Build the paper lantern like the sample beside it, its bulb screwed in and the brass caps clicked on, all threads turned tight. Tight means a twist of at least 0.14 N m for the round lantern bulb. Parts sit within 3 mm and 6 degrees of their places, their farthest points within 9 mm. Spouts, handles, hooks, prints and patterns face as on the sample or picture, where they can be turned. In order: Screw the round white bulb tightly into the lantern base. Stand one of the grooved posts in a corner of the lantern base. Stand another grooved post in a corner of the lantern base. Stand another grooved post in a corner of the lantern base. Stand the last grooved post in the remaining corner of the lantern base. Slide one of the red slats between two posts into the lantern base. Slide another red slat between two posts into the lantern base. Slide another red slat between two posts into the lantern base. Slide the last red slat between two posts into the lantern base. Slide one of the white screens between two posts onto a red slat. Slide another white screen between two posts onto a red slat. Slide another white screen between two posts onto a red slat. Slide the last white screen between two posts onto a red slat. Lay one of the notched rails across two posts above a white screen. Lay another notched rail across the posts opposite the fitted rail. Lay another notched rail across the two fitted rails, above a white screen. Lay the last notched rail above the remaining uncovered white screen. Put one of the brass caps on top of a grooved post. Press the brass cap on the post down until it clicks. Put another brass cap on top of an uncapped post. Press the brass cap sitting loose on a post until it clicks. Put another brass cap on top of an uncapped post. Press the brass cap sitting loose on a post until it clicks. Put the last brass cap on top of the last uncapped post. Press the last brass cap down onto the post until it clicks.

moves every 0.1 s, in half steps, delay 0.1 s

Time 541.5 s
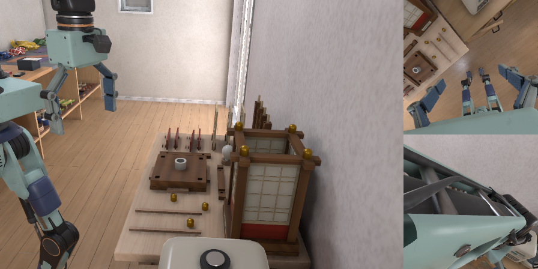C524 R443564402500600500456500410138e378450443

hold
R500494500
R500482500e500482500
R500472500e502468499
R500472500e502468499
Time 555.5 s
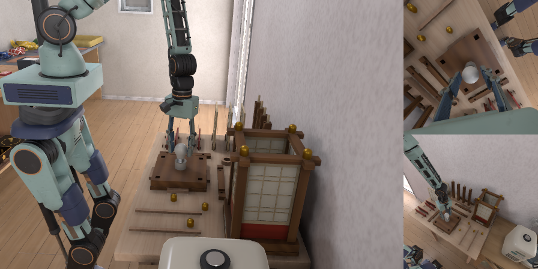C524 R488622490500600499401500516056e463473518

R500500500501396502500
R500500500501396502500
R500500500500398500500
R500498500502398499500
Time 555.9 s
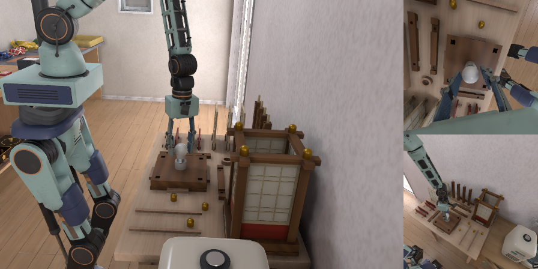C524 R488622490500600499419500441056e462470509

R500498500501398502500
R499500498501396502500
R500500500500398500500
R499500498500398500500
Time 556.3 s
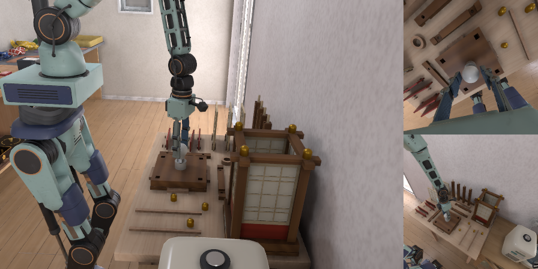C524 R488622490500600500485500401056e461469501

R500500500500398500500
R500500500500398500500
R500500500501398502500
R500500500501398502500
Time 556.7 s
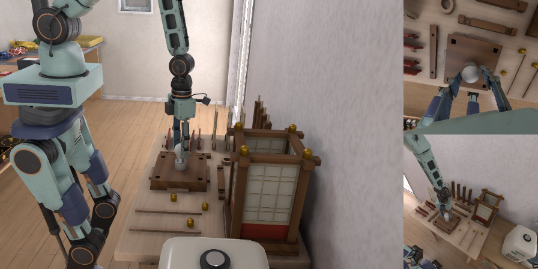C524 R488622490500600500559500420056e461469495

R500500500500398500500e498500478
R500500500500396500500
R500500500500398500500
R502500499500398500500
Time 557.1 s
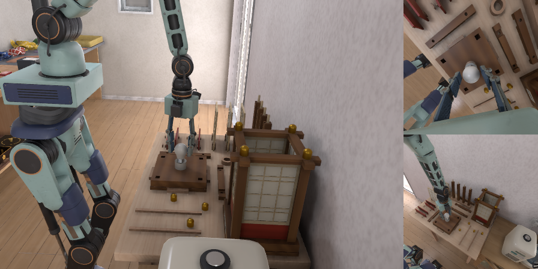C524 R488622490500600499599500486056e460469489

R500500500500398500500
R500500500500400500500
R500500500501414502500e496504474
R500500500501434502500
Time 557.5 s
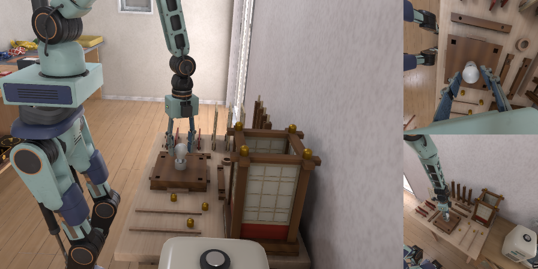C524 R488622490500600499583500556056e459469483

R501500502500466500500
R500500500
hold
R500500500500500500482
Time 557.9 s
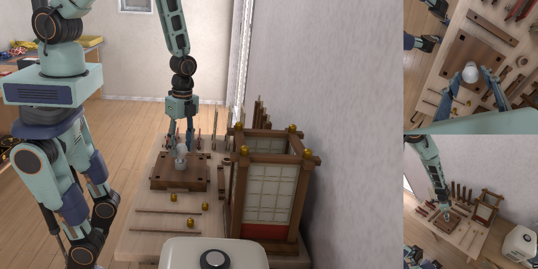C524 R488622490500600499573500568056e459469482

hold
hold
hold
R500500500500500500492
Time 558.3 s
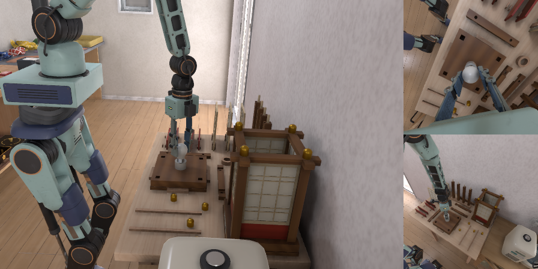C524 R488622490500600499573500568043e459469482

hold
R500500500500506500500
R500500500500528500504
R500500500500552500500
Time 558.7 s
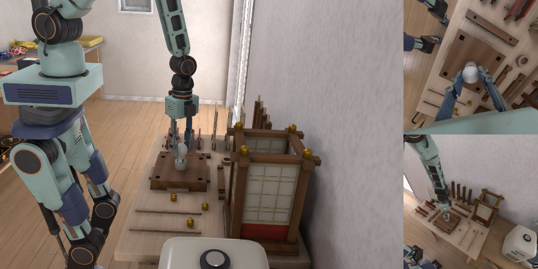C524 R488622490500600500579500561042e459469482

R500500500500576500500
R499502498500594500500
R497502499500602500500
R497502499500604500500
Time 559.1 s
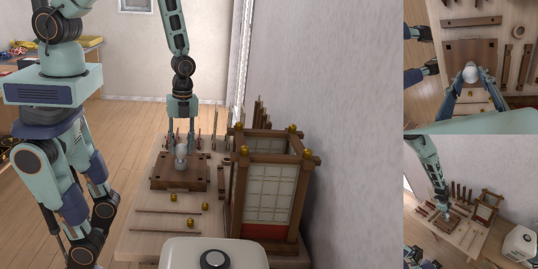C524 R488622490500600500600500499042e460469487

R497502499500602500500
R500502500498602501500
R498502501498602501500
R498502501497604499500
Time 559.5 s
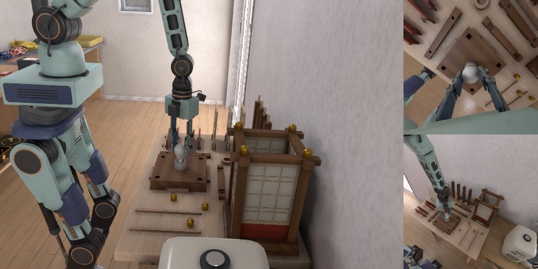C524 R488622490500600500569500428042e461469493

R498502501500602500500
R500502500500602500500
R500502500498602501500
R498502501498602501500
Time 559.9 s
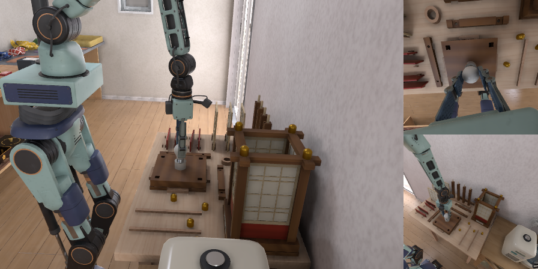C524 R488622490500600500497500400042e462469499

R498502501500602500500
R498502501498602501500e505506544
R500502500498602501500
R500502500497602499500
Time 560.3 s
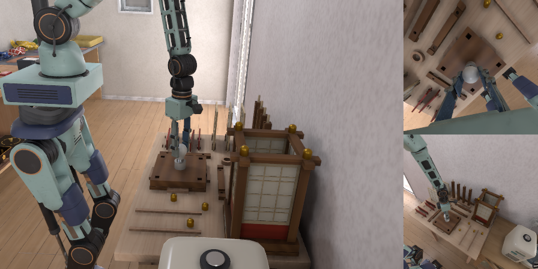C524 R488622490500600500428500431042e462470506

R500502500497604499500
R500502500498602501500
R502502499500602500500
R502502499500602500500
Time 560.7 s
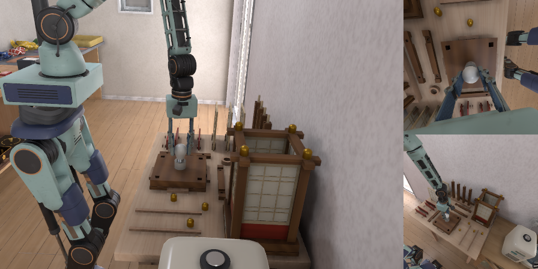C524 R488622490500600500400500503042e463472515

R502502499498602501500e504520554
R502502499498600501500
R502502499498584501500
R502502499500566500500
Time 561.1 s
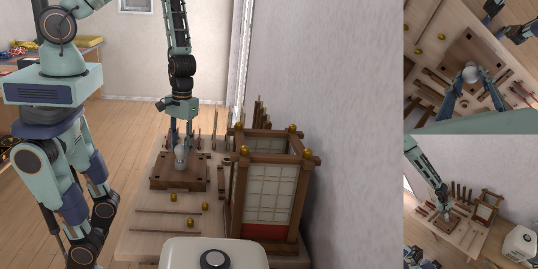C524 R488622490500600500427500569042e463476525

R500502500500538500500
hold
hold
R500502500500498500514
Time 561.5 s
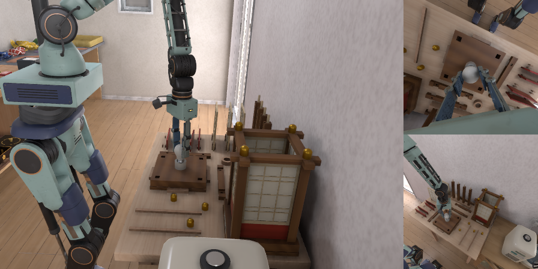C524 R488622490500600500440500580042e463476526

hold
hold
R500500500500500500500
R500500500500496500500
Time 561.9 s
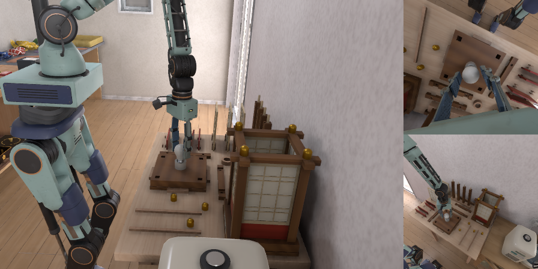C524 R488623490500600500440500580056e463476526

R500500500500474500500
R500500500500448500500
R500500500500422500500
R498500501500404500500
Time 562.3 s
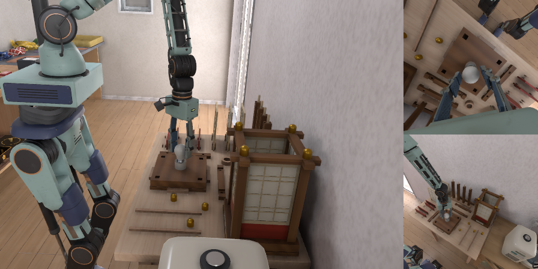C524 R488623490500600500415500553056e463475522

R498498501500398500500e497486467
R500498500500396500500
R500500500501396502500
R499500498501396502500
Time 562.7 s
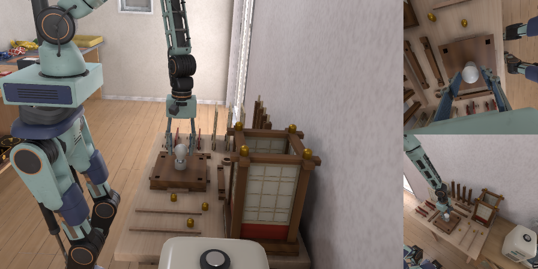C524 R488623490500600500403500477056e463472514

R499500498500398500500
R498500501500398500500
R500500500500398500500
R500500500500398500500
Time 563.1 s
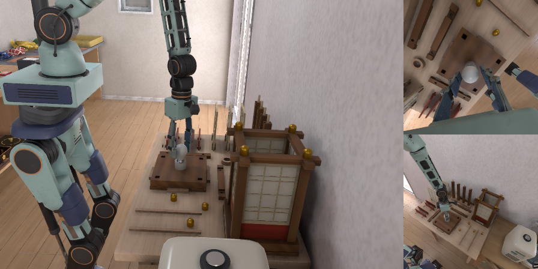C524 R488623490500600499448500414056e462470505

R500500500501398502500
R500500500501398502500
R500500500500398500500
R499500498500398500500
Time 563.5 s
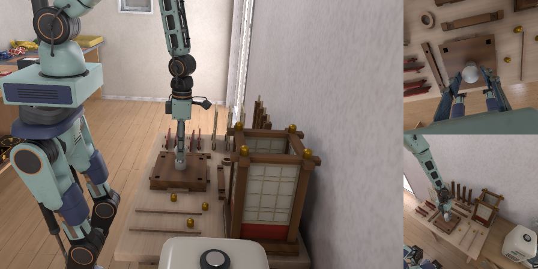C524 R488623490500600499524499403056e462469498

R499500498500398500500
R502500499500400500500
R500500500501398502500
R500498500501398502500
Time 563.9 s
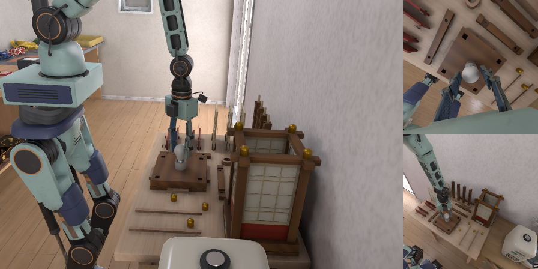C524 R488623490500600500586500449056e461469492

R500500500500398500500
R502500499500398500500
R500500500500398500500e497502476
R500500500502402499500
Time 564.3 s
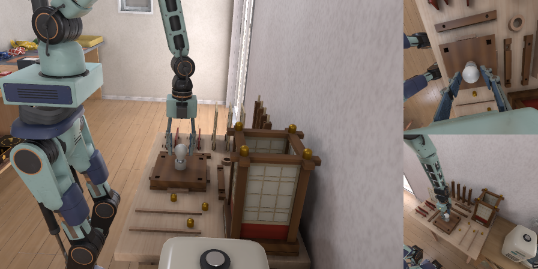C524 R488622490500600499597500525056e460469486

R501500502500416500500
R500500500500434500500
R500500500500464500500
hold
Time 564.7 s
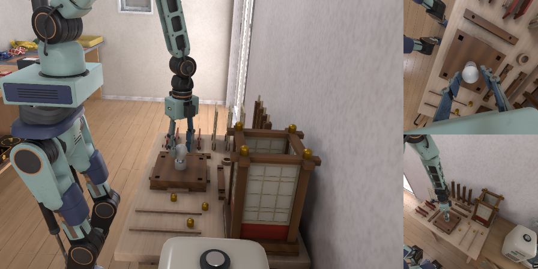C524 R488622490500600500573500568056e460470482

hold
R500500500500502500482
hold
hold
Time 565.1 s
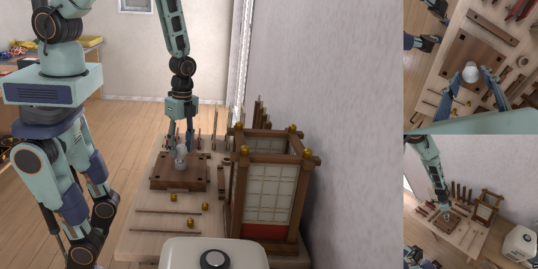C524 R488622490500600499573500568049e460470482

hold
R500500500500500500492
hold
R500500500500504500500
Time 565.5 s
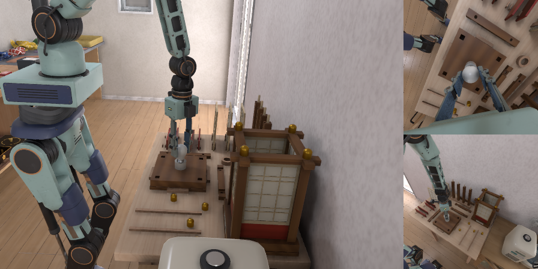C524 R488622490500600499573500568042e460470482

R500500500500526500504
R500500500500552500500
R500500500500578500500
R500500500500596500500
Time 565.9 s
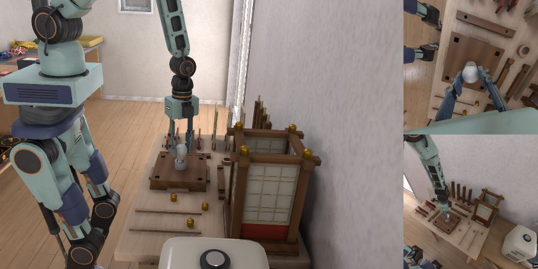C524 R488622490500600500593500536042e460469485

R500500500500600500500
R500502500500602500500
R498502501500602500500
R498502501500602500500
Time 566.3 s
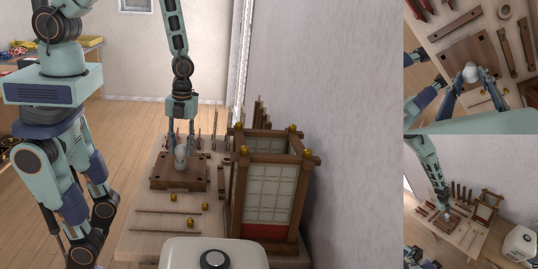C524 R488623490500600500592500460042e461469490

R498502501498602501500
R498502501498604501500e504502539
R498502501500602500500
R498502501500600500500
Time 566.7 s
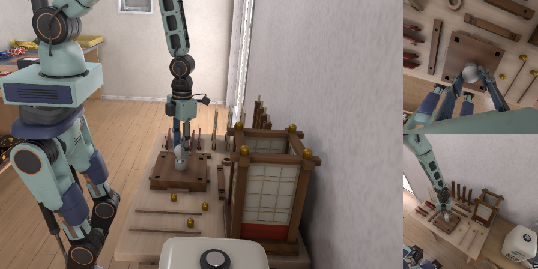C524 R488623490500600500536500407042e462469497

R498502501500602500500
R498502501498602501500
R498502501498602501500
R500502500500604500500
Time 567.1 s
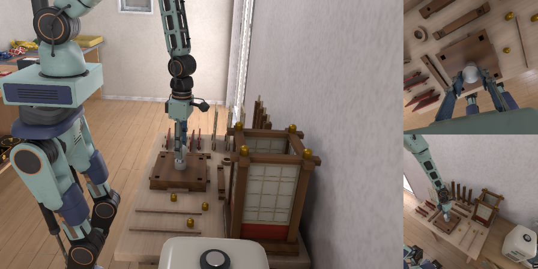C524 R488623490500600500470500405042e462470501

R500502500500604500500
R500502500498602501500e503510549
R500502500498602501500
R500502500498602501500
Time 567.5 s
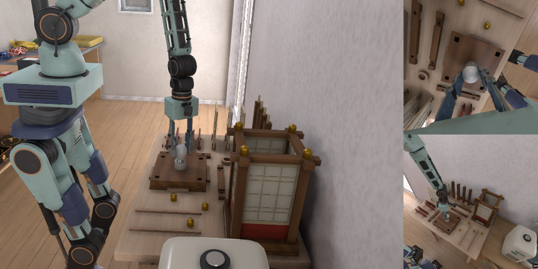C524 R488623490500600500411500455042e463471509

R500502500498604501500
R500502500498604501500
R500502500498602501500
R502502499498600501500
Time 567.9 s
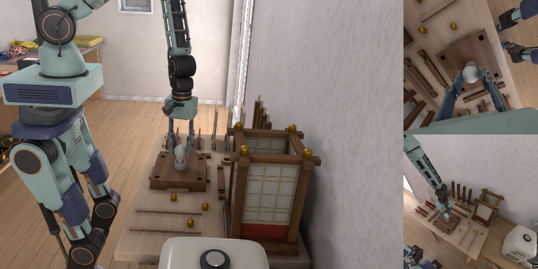C524 R488623490500600500409500541042e463474520

R502502499498586501500
R502502499500566500500
R500502500500536500500
R500502500500512500500
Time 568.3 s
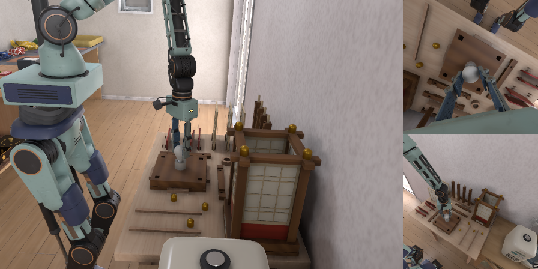C524 R488623490500600500439500579042e463477526

hold
hold
R500502500500498500513
hold
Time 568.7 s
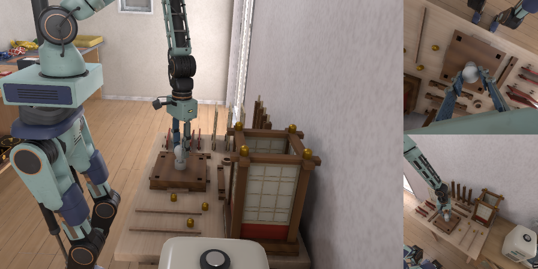C524 R488623490500600500440500580042e463477526

hold
hold
hold
hold
R500500500500486500500
